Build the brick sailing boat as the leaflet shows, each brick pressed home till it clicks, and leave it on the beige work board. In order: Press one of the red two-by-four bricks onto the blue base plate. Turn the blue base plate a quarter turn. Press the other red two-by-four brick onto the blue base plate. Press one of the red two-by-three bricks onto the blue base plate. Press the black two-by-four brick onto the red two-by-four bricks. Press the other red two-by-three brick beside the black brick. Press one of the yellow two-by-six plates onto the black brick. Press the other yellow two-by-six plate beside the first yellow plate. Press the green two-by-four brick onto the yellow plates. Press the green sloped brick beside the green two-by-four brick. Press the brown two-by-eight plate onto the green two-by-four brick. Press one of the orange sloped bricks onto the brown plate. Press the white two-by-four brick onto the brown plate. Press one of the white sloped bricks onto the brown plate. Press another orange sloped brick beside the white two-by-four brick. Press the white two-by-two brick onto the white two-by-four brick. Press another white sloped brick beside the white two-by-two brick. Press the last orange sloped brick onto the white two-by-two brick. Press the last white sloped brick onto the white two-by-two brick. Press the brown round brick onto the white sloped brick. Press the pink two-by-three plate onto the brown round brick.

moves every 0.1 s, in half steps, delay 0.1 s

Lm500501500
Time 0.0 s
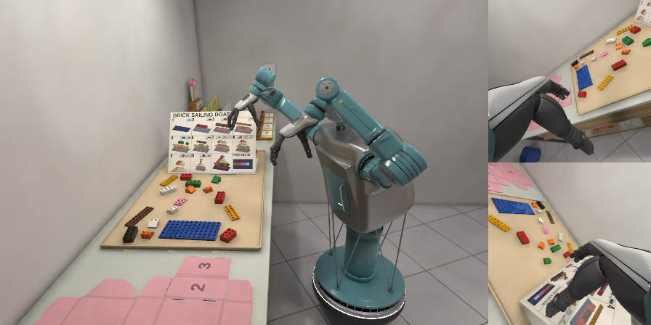C523 R496597568500600500403500475096t515488623i521606624m504606625e530581639 L534594467500600500597500526096t515512623i521394624m504394625e601589435

R500488500 L498508504t500494501i500506501m500506500
R500468500 L497522510t500489501i500511501m500512500
R503444508500502500500 L494536515500496500500t500489501i500512501m500512500
R507422522500504500500 L491548522500492500500t500487500i500512500m500512500
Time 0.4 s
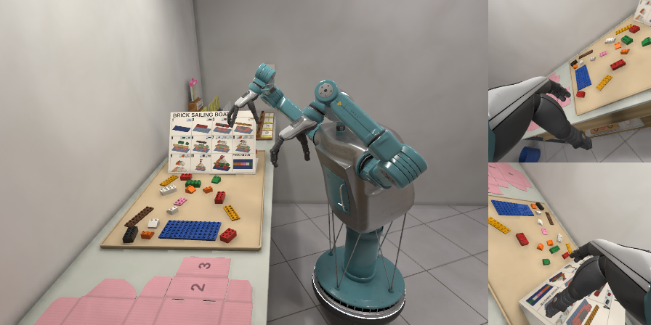C523 R496590569500600500403500476096t515488623i521606624m504606625e532579637 L533598469500600500596500527083t515502624i521405626m504404625e601591434

R512424549500504500500 L491560527500490500500t500488500i500511500m500512500
R519440577500504500500 L489570531500490500500t500488500i500511500m500512500
R524464597500504500500e529498561 L488568530500490500500t500487500i500511500m500512500
R526486606500504500500e530510575 L490556526500492500500t500495500i500503500m500501500
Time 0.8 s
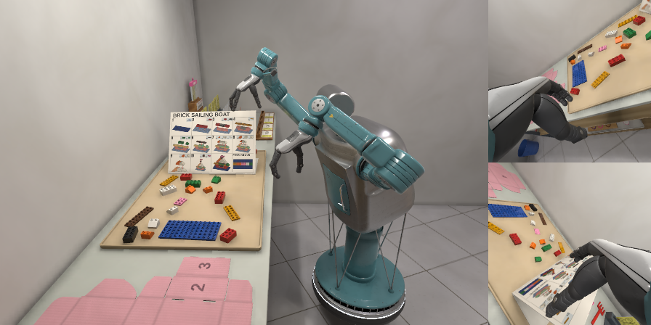C523 R500577583500600499402500479096t515488623i521606624m504606625e537575643 L530612475500600499594500534055t515488624i521418626m504418625e598594434

R527496608501506502500 L495536516t501482498i500511499m500505499
R527500608 L498514507500498500500t500499500i500503500m500504500
R529504606502504499500 Lt500494499i500506499m500505499
R529510606502506499500e542530571 Lt499505500i500498500m500502500
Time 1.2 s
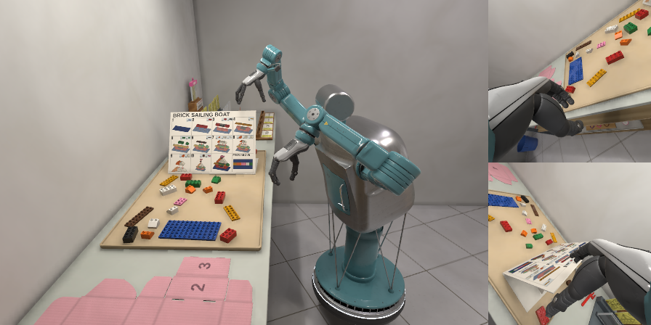C523 R506577607499600500402499482096t515488623i521606624m504606625e543581659 L530617477500600499593500536041t516480624i521425625m504423625e597594434

R523534596502506499500e546538573 L500500500
R520560578e534560570 Lt500503501
R513586553500504497500e515576559
R505602526499506498500e505580546
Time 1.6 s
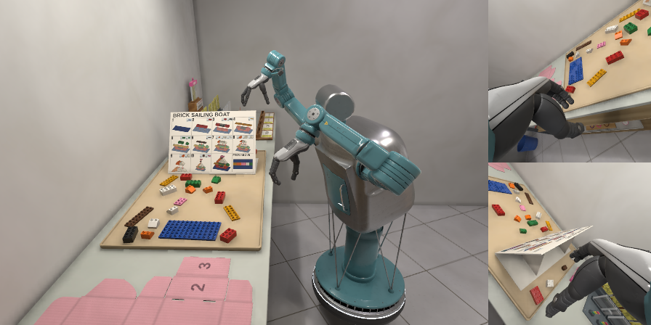C523 R511589624500600500401500485096t515488623i521606624m504606625e550594674 L530617477500600500593500536044t515483624i521424625m504424625e597594434

R502598509500506500500e508570537
R501584502
R500554500
R500524500
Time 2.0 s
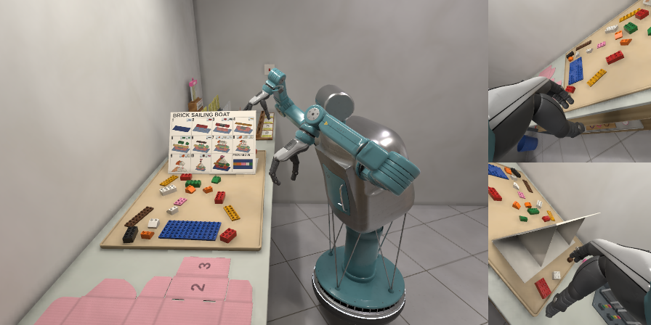C523 R511607625500600500401500488096t515488623i521606624m504606625e553606680 L530617477500600500593500536044t515483625i521424625m504424625e597594434

hold
hold
hold
R502494499 L501494502
R503482500e491490495 L503482500501500502500e493500500
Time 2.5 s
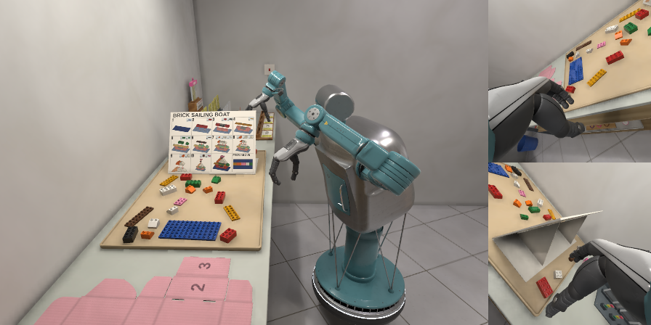C523 R511607625500600500401500488096t515488623i521606624m504606625e553606681 L530617477500600499593500536044t515483625i521424625m504424625e597594434

R504466502e487480493 L503466500e487496500
R504454502e491468492 L504454499e485486504
R503446500e489462489 L503446500e483480508
R500446500501502502500e490462487 L500448500e485476509
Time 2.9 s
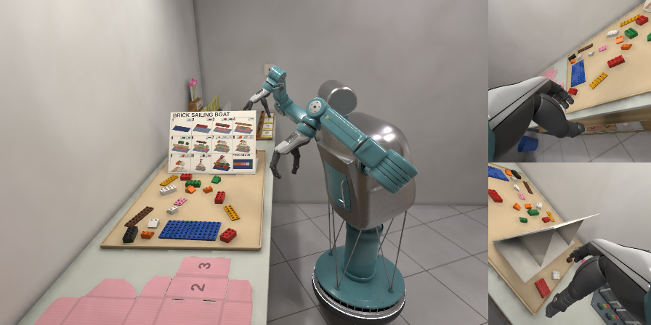C523 R512599625500600500401500488096t515488623i521606624m504606625e550600678 L531608477499600500593501536044t515483625i521423625m504424625e594592435

R500454500e497462492 L498456501e495472509
R500460500e501466494 L500460500e498472507
R500464500e500468497 L500464500e498476507
R499466498e503468498 L500466500e498478507
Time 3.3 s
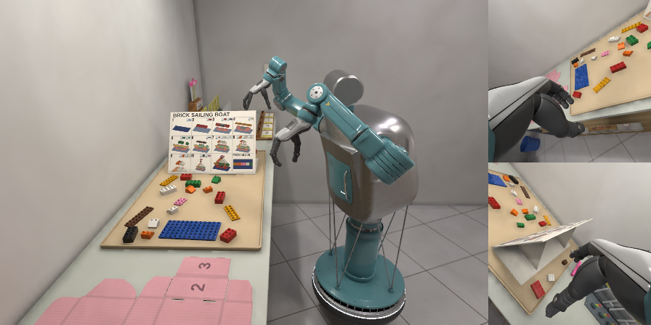C523 R512589625499600500401499489096t515488623i521606624m504606625e550592677 L531598478499600500593501536044t515483625i521423625m504424625e593586436

R500464500e504466499 L499466498e498476507
R500462500e503464498 L499462498e496474508
R497464500e503466498 L497462500e493478508
R496468498e502468496 L497468500e490484510
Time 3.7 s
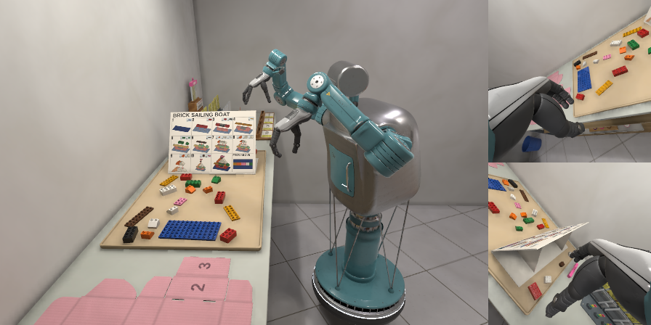C523 R512581625499600500401499489096t515488623i521606624m504606625e551584676 L530590477499600500593501536044t515483625i521423625m504424625e592581438

R496474498499500498500e504470499 L497476500e492490509
R496488498e507480502 L497490500e490502507
R497498500 L497500500e492508503
hold
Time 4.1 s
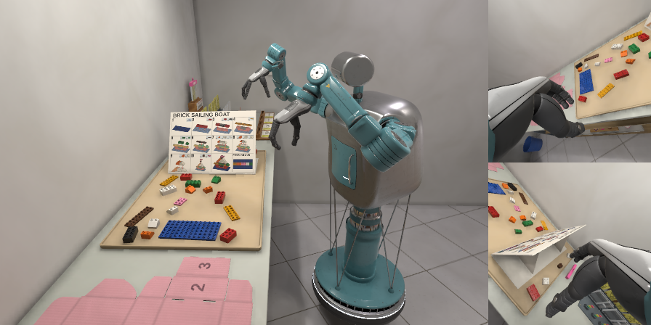C523 R511577625500600500401500489096t515488623i521606624m504606625e552580676 L530586477499600500593501536044t515483625i521423625m504424625e590580440

hold
L501494502500500500500
hold
L500500500 B502503495
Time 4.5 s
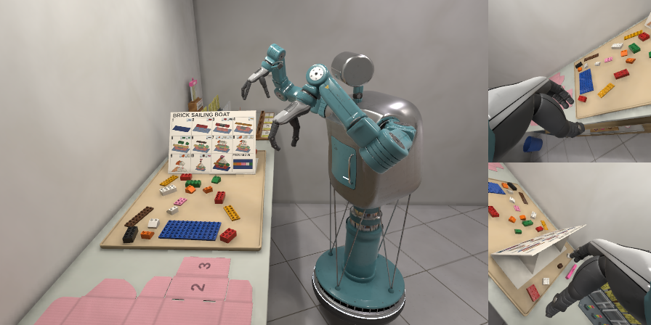C523 R511577625500600500401500489096t515488623i521606624m504606625e551580676 L530586477500600500593500536044t515483625i521423625m504424625e590580440

B506509485
B511518472
B516526459
B521532447
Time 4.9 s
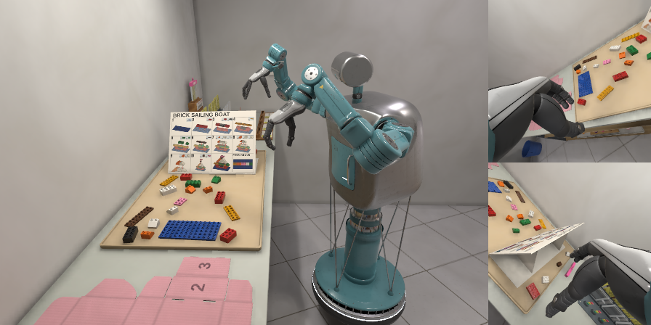C523 R513577627500600499400500495096t515488623i521606624m504606625e558580674 L522586478500600500595500530044t515483625i521423625m504424625e577580436

B524537439
B527540433
B529542429
B530543427
